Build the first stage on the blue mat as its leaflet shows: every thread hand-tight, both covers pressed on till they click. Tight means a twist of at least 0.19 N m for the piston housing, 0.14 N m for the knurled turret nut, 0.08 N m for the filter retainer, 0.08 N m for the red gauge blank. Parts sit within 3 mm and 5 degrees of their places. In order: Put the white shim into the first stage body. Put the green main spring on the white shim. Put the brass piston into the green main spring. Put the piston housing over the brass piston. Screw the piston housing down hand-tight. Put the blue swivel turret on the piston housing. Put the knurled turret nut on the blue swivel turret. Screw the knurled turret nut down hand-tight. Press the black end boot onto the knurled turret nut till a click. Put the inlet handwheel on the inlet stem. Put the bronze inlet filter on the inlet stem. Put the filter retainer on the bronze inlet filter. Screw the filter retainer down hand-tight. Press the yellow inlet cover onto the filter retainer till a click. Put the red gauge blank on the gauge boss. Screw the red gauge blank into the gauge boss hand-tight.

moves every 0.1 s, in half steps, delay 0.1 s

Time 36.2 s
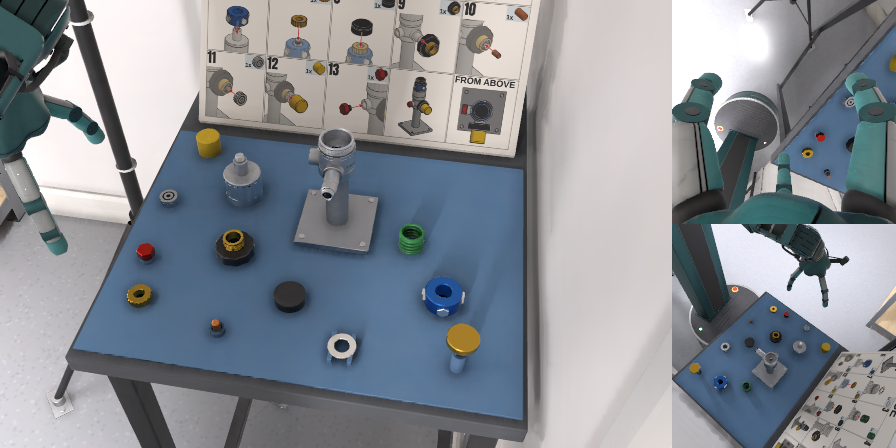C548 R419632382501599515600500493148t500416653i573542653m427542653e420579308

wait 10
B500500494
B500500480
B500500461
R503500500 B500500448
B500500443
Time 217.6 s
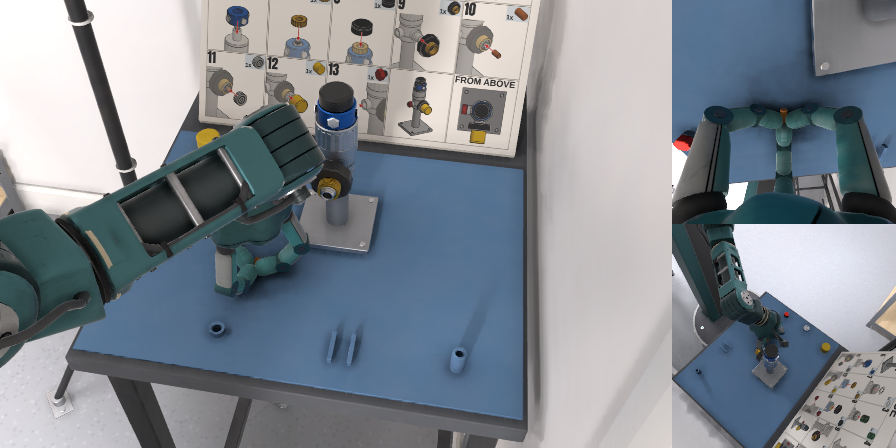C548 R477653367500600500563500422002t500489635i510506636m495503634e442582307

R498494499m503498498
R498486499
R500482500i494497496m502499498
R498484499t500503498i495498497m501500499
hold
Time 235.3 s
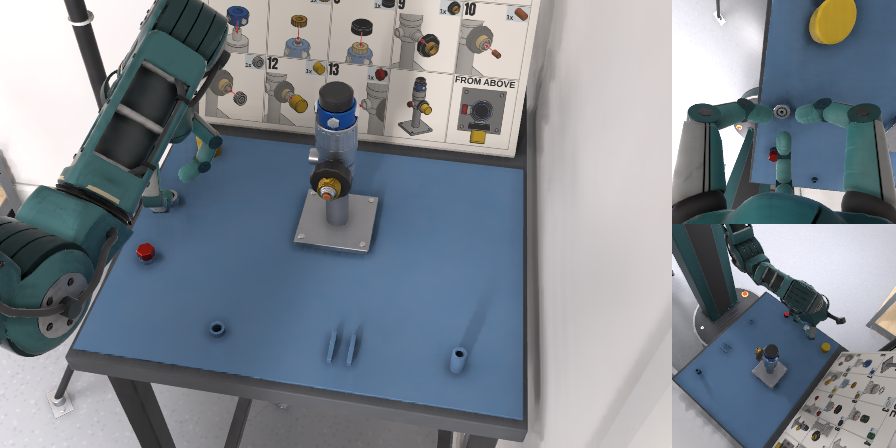C548 R450646394500600500589500454030t500477637i520512636m480512637e439607328

R497512500499500502500
R494522501
R496526499
R498524499
R500520500
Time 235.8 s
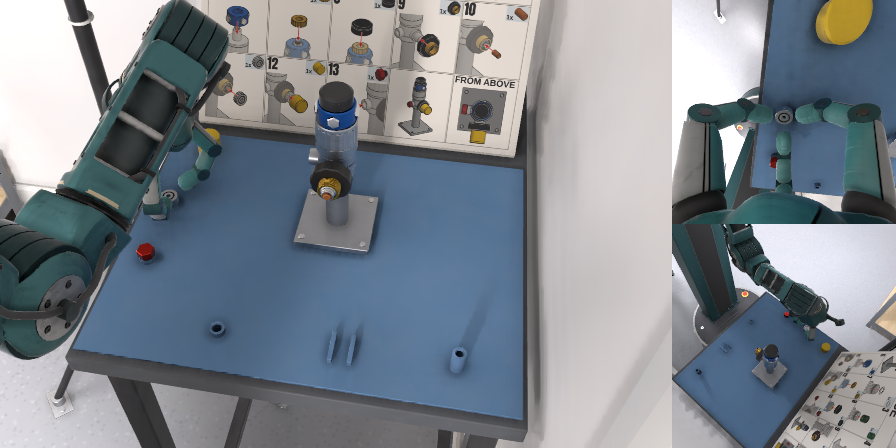C548 R449651394500600500589500453030t500477637i520512636m480512637e438608327

R500514500
R500508500
hold
hold
Rt500506500i496498500m504498500
hold
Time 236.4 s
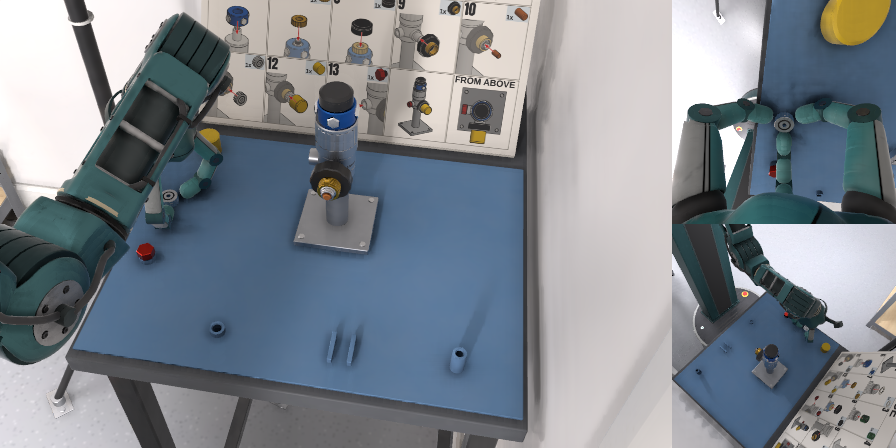C548 R449653394500600500589500453030t500477636i520512636m480512636e438608327

R500504500i496498500m504498500
Rt500504500i496498500m504498500
Ri496498500m504498500
Rt500498500i500500501m504498500
Rt500500499i498499499m502499499
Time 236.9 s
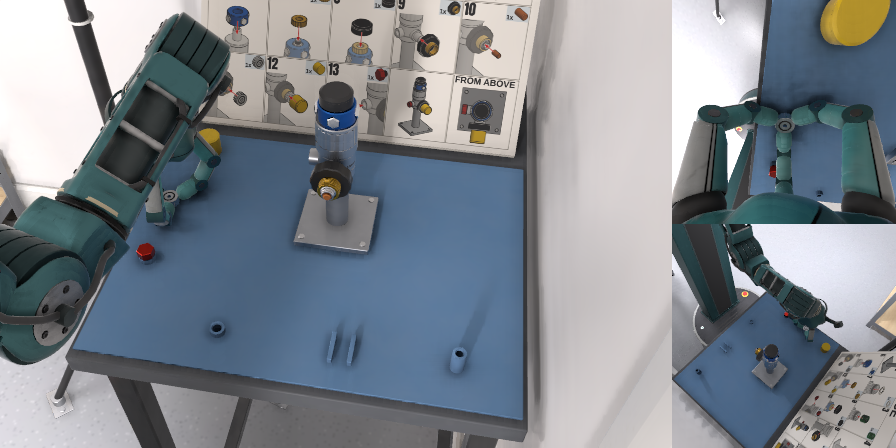C548 R449653394500600500589500453019t500484637i516509637m484509637e438608327

Rt500502498i496498497m504498497
hold
Ri496497498
hold
hold
R498492499
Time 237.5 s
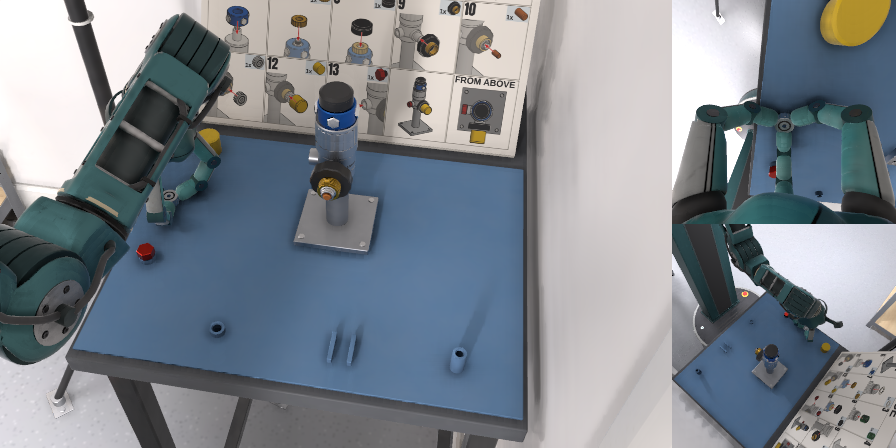C548 R450653394500600500589500453017t500483636i515509636m486508636e438608327

R498482499
R504478495503498490500
R509478489506492477500
R516476477510484462500
R525472469515478448500
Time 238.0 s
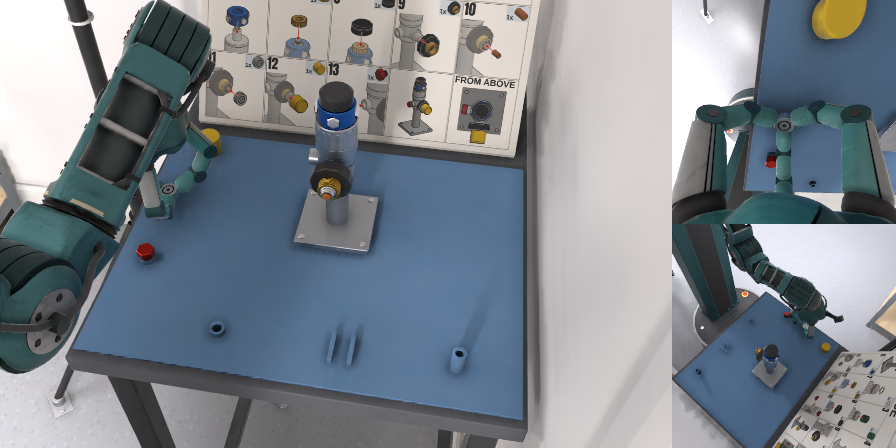C548 R452647391516599505590488459017t500483636i515509636m486508636e435611324

R532472459521470445500
R538470456522466446500
R543472452523462449500
R547474450523460452500
R551476451523456455500
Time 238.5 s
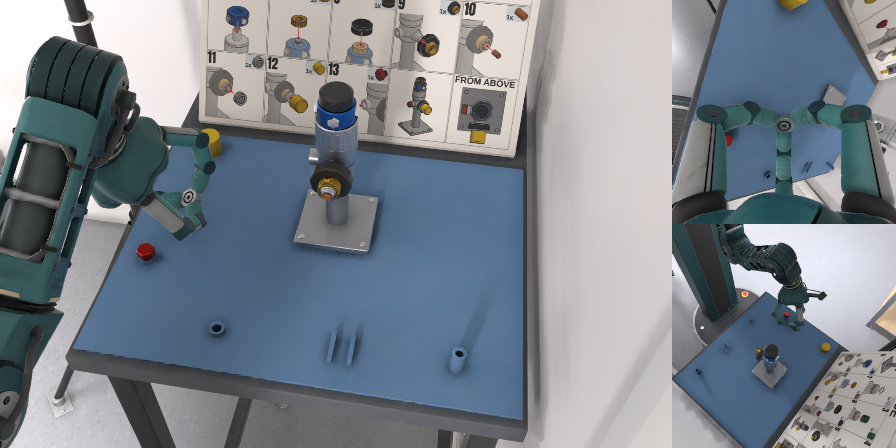C548 R462640381550580532586454479017t500483636i515509636m486508636e428619308

R552478454525454456500
R549480457524454453500
R549482460521456451500
R547484466518458448500
R546484470517458447500
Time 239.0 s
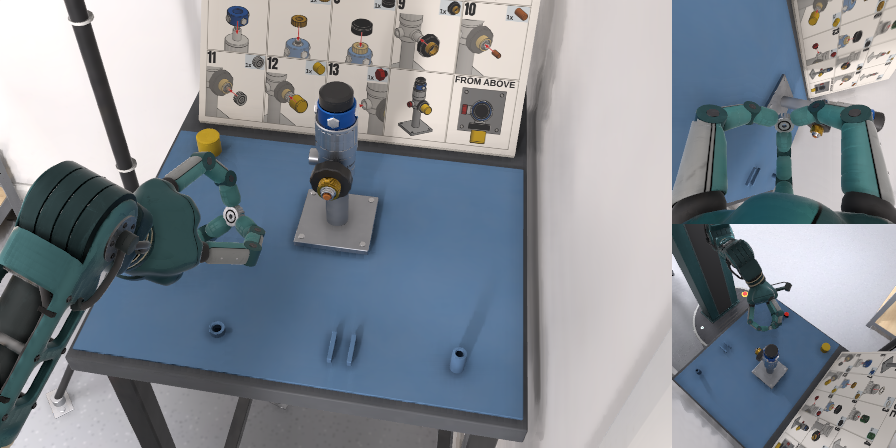C548 R476633371556545569564423498017t500483636i515509636m486508636e420623285

R547488473512458446500
R549488477511460445500
R549488483511460445500
R548490487509462443500
R548492497505464445500
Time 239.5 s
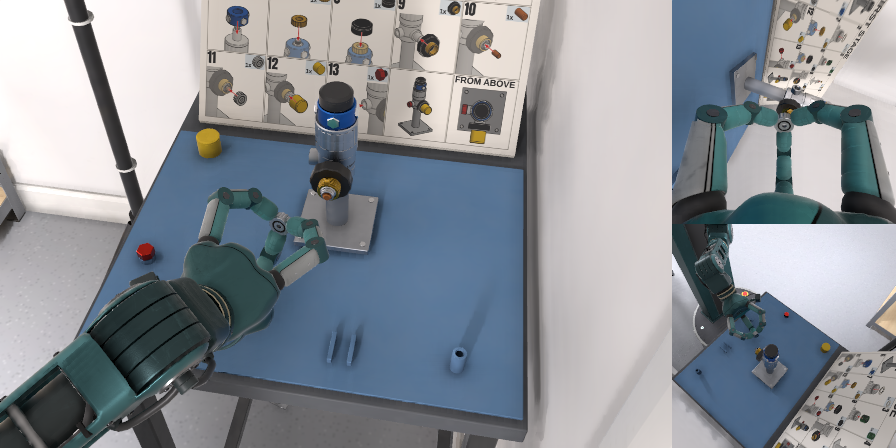C548 R489629365538511592519402504017t500483636i515509636m486508636e415623280

R544494509500468449500
R533496516498476460500
R521498519497486472500
R510498516497494485500
R501500511499498494500
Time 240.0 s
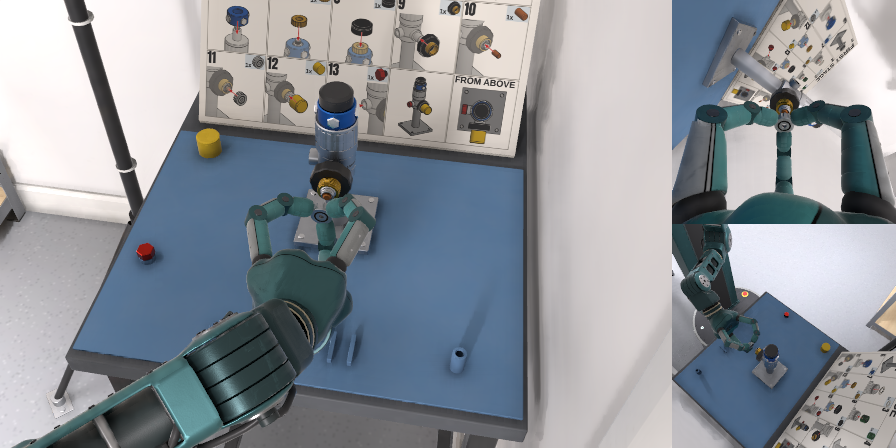C548 R497627368518500598481402504017t500483636i515509636m486508636e424623285

R501500506
hold
hold
hold
R503498510498500499500
R504498518
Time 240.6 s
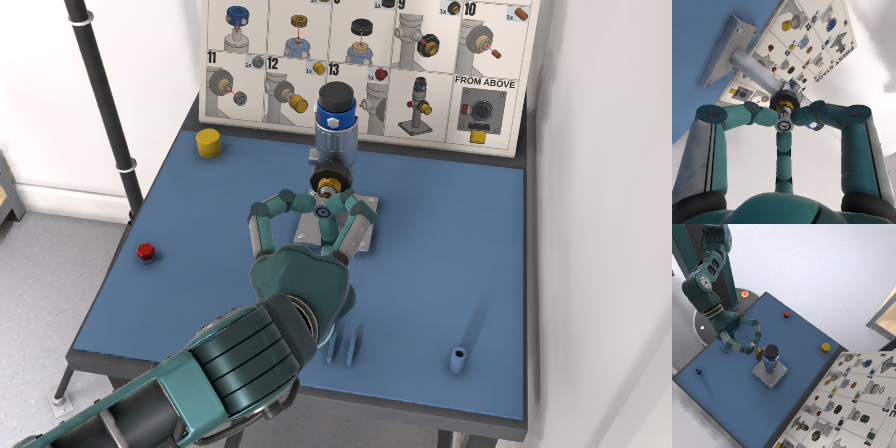C548 R497627369518500598480402504017t500483636i515509636m486508636e425623285

R505498519
R503500515
hold
R502500504
hold
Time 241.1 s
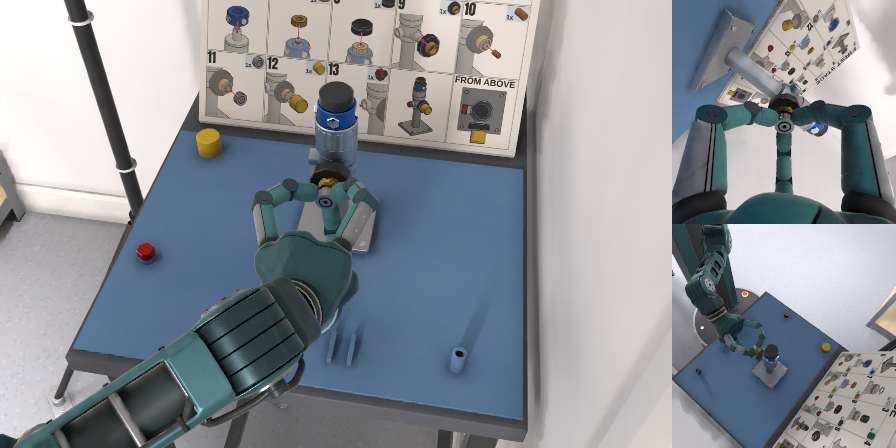C548 R498627373518500598479402504017t500484635i515509636m486508635e427623287

hold
R502500501508500542500t500503498i494497496m504498499
R502500501514500585500t500507496i490495493m508495496
R502500501519498602500t500509495i487493490m512493493
R502500501518498603500t500509495i487493491
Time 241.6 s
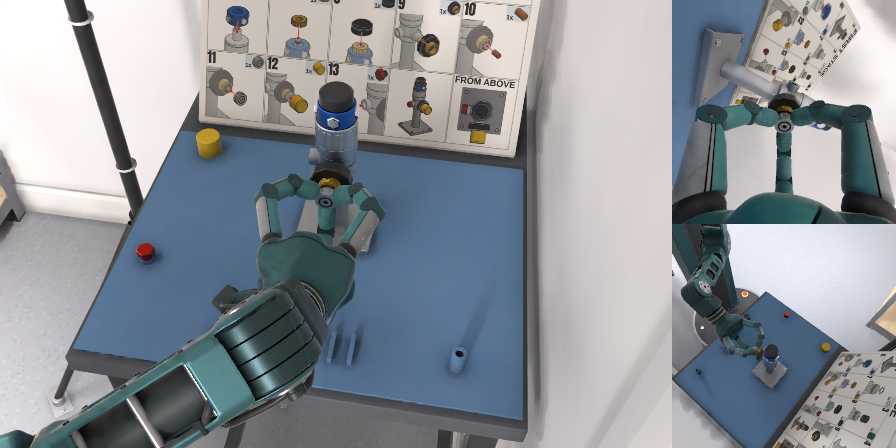C548 R498627373518501598509400499016t500484635i515509636m486508635e431622288

R502500501518498603500i487493491
R500500500518500603500i487493491
R503500500519500602500i487493491
R503500500519498602500
R503500500519498602500
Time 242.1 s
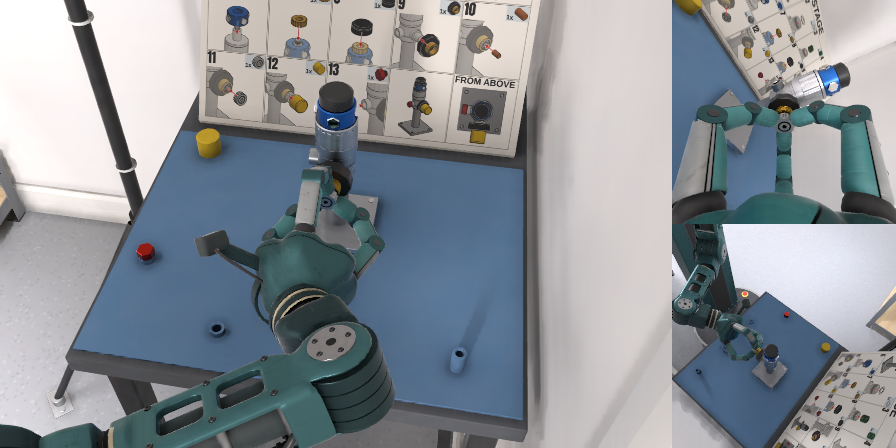C548 R498627373518501598590459484015t500484635i515508635m487507635e442619291

R503500500519500602500
R503500500519500602500
R503500500519500602500
R503500500519500602500
R503500500518502603500
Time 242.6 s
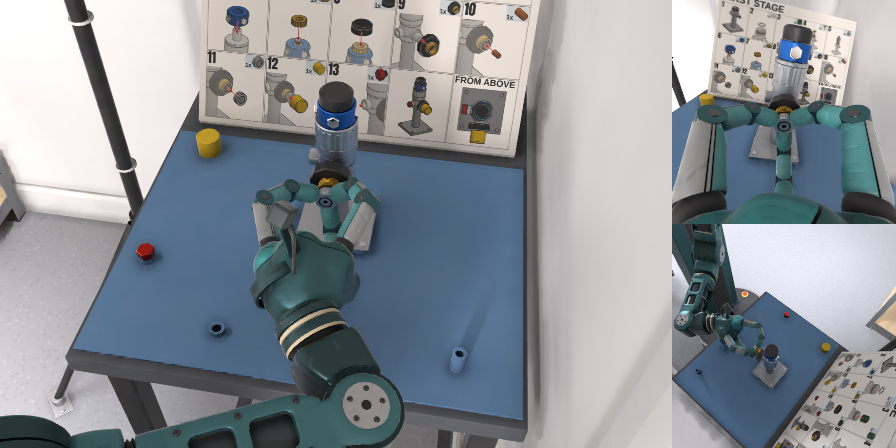C548 R498627373516501599585551486015t500484635i514508635m487508635e443619291

R503500500518502603500
R503500500519502602500
R503500500519502602500
R503500500519502602500
R503502500519502602500
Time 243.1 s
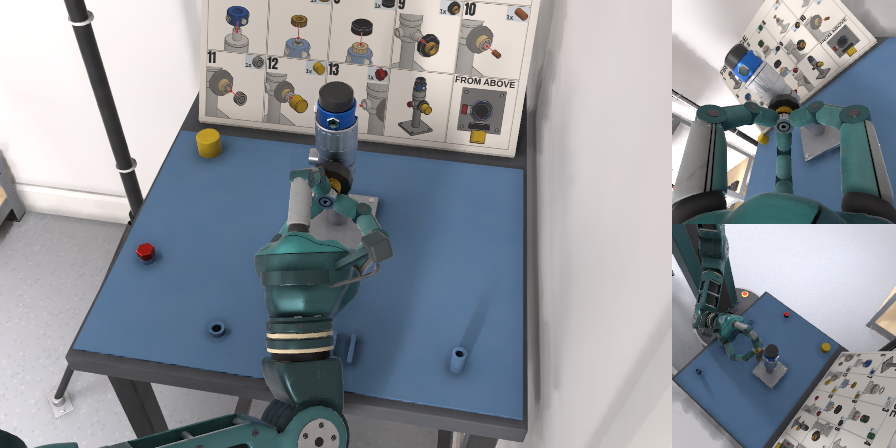C548 R498627373516500599516599497015t500484635i514508635m487508636e435621290

R503502500517502600500
R503502500517502600500
R503502500517502600500
R503502500516502596500
R502502501515502591500
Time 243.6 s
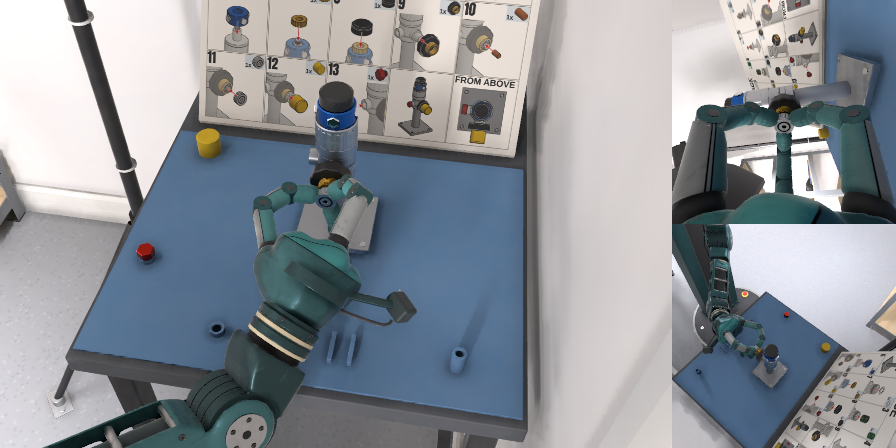C548 R498627373517499599430570513015t500484635i514508635m487508636e422623284

R503502500510502561500
R503502500503502525500
hold
hold
Rt500508495i489494493m509494494
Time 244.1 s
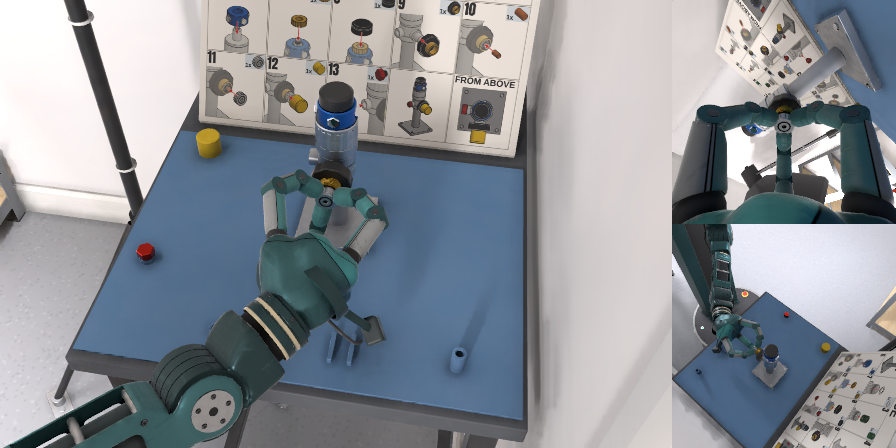C548 R498627373518499598406530518015t500484635i514508635m487508636e418623282

Rt500503498i495497497m504497497
Rt500499500i499500500m501500500
R502502501497500490500t500499500i501500500m499500500
R502502501491498457500t500498500i501501500m499501500
R502502501485500419500t500498499i502501499
R503502500483500402500t500496500i503502499m497502500
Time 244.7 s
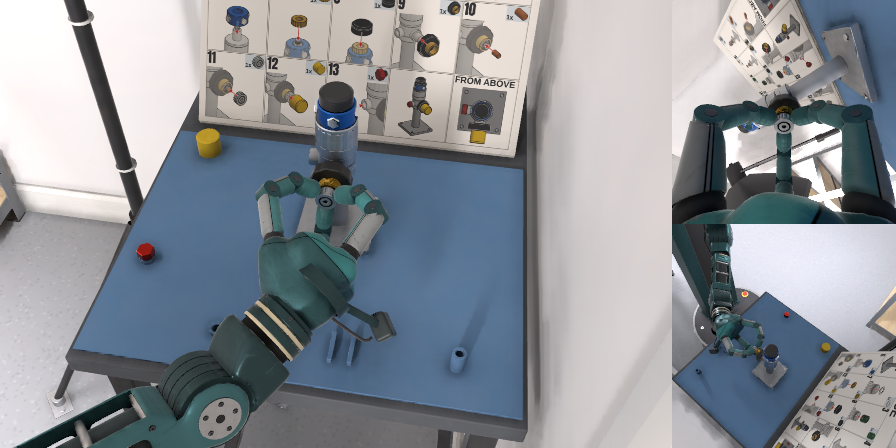C548 R498627373517500598415551515020t500482636i516509636m484509636e418623282

R503500500482500397500t500496500m497502499
R501500498482500397500t500498500
R498500499481500398500
R500500500482498397500t500500501i500500501m499501501
R500500500482498397500i501500501
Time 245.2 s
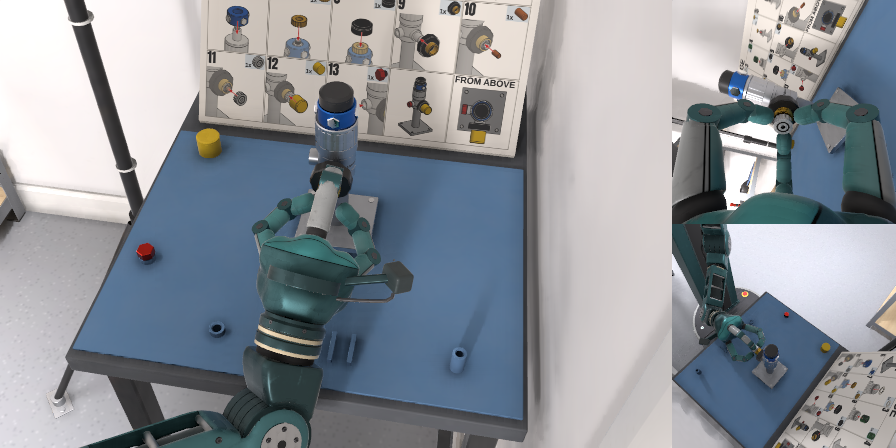C548 R498627373519499598503600500027t500478636i519511635m481511636e432622289

R500500500481498398500
R500500500479498397500
R502500501479498397500
R502500501481498398500
R500498500481498398500
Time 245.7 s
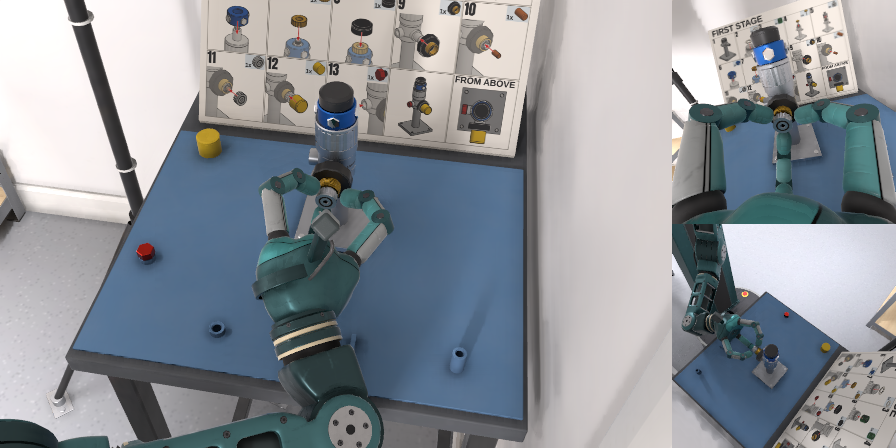C548 R498627373518499598583554485028t500478636i519511636m481511636e443619291

R500498500481500398500
R500500500482500397500
R500500500481498398500
R500500500479500397500
R500500500481500398500
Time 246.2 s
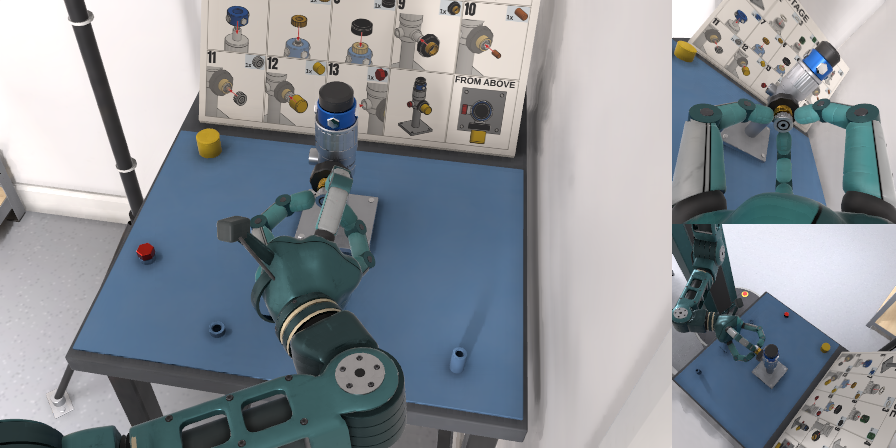C548 R498627373517499599594470484028t500478636i519511636m481511636e443619291

R500500500481500398500
R500500500481500398500
R499500502482500397500
R499500502482500397500
R498500499481502398500
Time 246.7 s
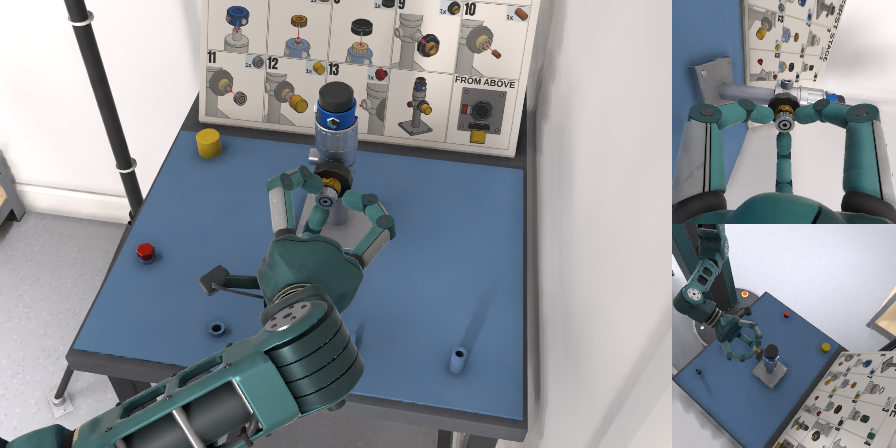C548 R498627373516500599528404495028t500478636i519511636m481511636e435621289

R498500499483502400500
R500500500481502398500
R500500500483502405500
R498500499492500440500
R498502499496500479500
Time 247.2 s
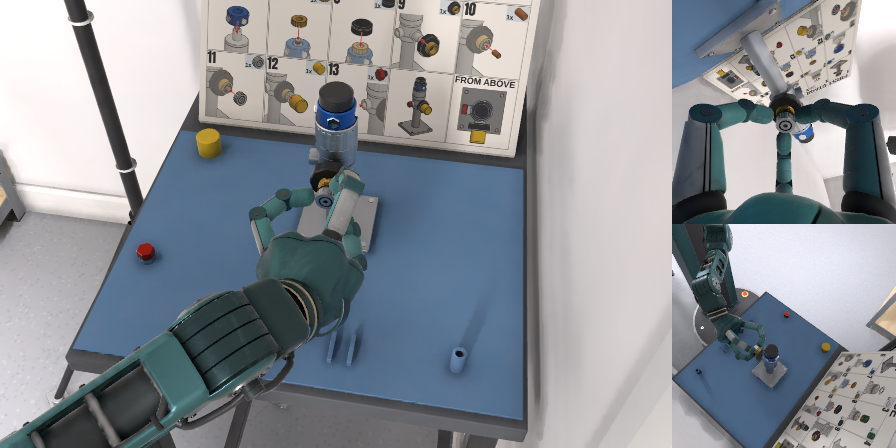C548 R498627373517501599442419510028t500478636i519511636m481511636e423623285

R500502500500502497500
hold
R500500500
Rt500503500i498499500m502499500
Rt500505500i496498500m504498500
R502500501500500503500t500505500m504497500
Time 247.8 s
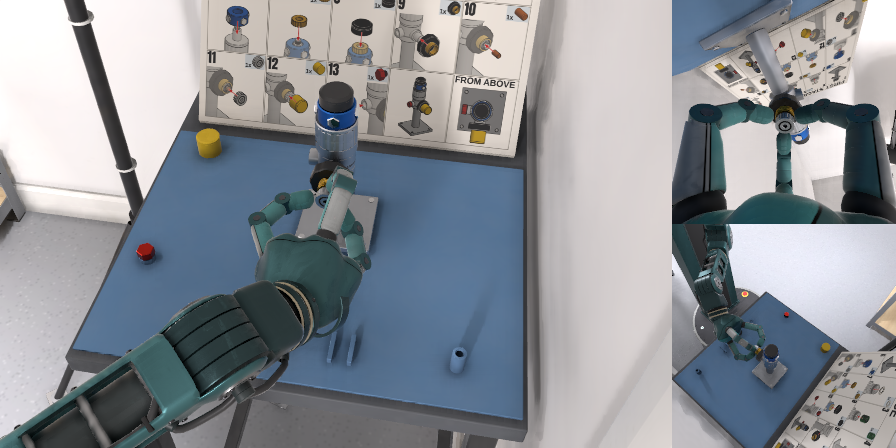C548 R498627372517501598439422511027t500479636i519511636m481511636e421623284

Rt500504500i496498500m504497500
R500500500t500504500i500500501m504497500
Rt500500499i498499498m502499498
R500500500500500503500t500503496i492496494m507496494
R499500502503500510500t500505495i489494492m510495492
